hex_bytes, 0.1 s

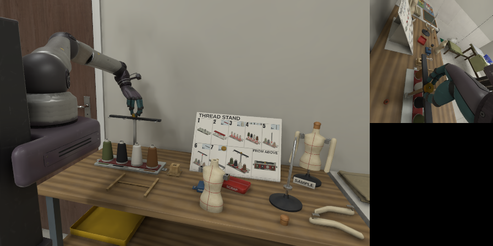R -236 248 1155, -1 100 2, 74 2 -67, 28, tips 15 24 125, 24 67 125, 6 67 125, -10 43 56, -22 42 51. Base. Camera 507, 1 24 97, 100 -5 0

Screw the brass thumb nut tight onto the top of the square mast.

7FF8087ED80080655F9B48018117FF8008008008017F480B8007F08117FF7FE828800800800
